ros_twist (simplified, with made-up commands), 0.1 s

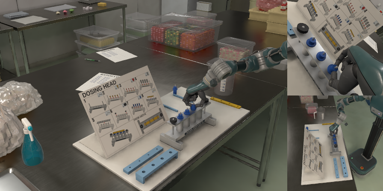R 500 -154 137, 2 4 -100, 100 -7 2, 5, tips 17 32 107, 18 59 108, 7 44 65, -10 43 58, -21 41 52. Base. Camera 412 1161 861, 21 -87 -45, -97 -23 -1

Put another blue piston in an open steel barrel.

twist: {linear: {x: 0.001, y: -0.001, z: -0.020}, angular: {x: 0.00, y: 0.00, z: 0.00}}
gripper: {position: 0.000}
thumb: {thumb_x: 0.000, thumb_y: 0.000, thumb_z: 0.000}
index: {index_x: 0.000, index_y: 0.000, index_z: 0.000}
middle: {middle_x: 0.000, middle_y: 0.000, middle_z: 0.000}
ring: {ring_x: 0.000, ring_y: 0.000, ring_z: 0.000}
little: {little_x: 0.000, little_y: 0.000, little_z: 0.000}
cmd_vel: {linear: {x: 0.000, y: 0.000}, angular: {z: 0.00}}
